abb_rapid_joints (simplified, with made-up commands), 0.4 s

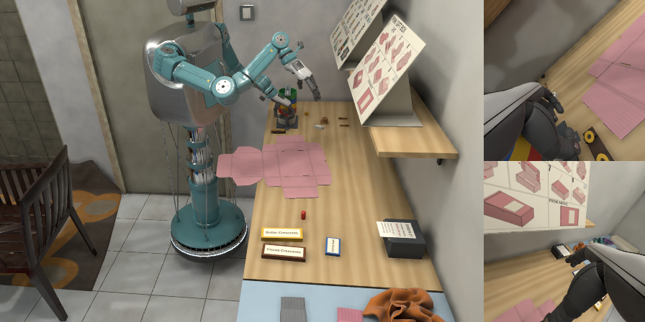R joints 74 14 -46 85 20 -108 85, 612 -133 406, 22 21 -95, 72 -69 2, 96, tips 15 -17 120, 21 110 123, 4 111 122. L joints 1 36 -29 119 -2 -74 58, 396 253 86, 4 -1 -100, -96 -28 -4, 18, tips 17 -24 106, 17 -71 108, 6 -43 74. Torso joints 419. Base. Camera 935 -1541 988, -35 78 -53, 92 38 -5
T_ROB_R: MoveAbsJ [73.6,13.5,-46.1,84.9,20.1,-108.0,85.2], v10, fine, tool0;
T_ROB_R: g_MoveTo 96.0;
T_ROB_R: Set_thumb [15.4,-17.1,120.5];
T_ROB_R: Set_index [20.7,109.6,122.7];
T_ROB_R: Set_middle [4.4,111.0,122.4];
T_ROB_L: MoveAbsJ [1.5,35.6,-28.8,119.0,-2.0,-74.2,58.2], v10, fine, tool0;
T_ROB_L: g_MoveTo 18.5;
T_ROB_L: Set_thumb [17.1,-23.6,106.1];
T_ROB_L: Set_index [17.0,-70.7,107.7];
T_ROB_L: Set_middle [6.1,-43.4,74.4];
Set_torso [419.4];
Set_base [0.0,0.0,0.0];

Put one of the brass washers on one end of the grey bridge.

T_ROB_R: Set_thumb [15.4,-17.3,120.4];
T_ROB_R: Set_index [21.1,110.6,121.0];
T_ROB_L: MoveAbsJ [0.0,33.9,-30.5,115.6,-6.3,-71.1,59.3], v80, fine, tool0;
T_ROB_L: g_MoveTo 18.6;
T_ROB_L: Set_thumb [17.2,-23.5,106.1];
T_ROB_L: Set_index [17.0,-70.8,107.8];
T_ROB_L: Set_middle [6.1,-43.5,74.5];
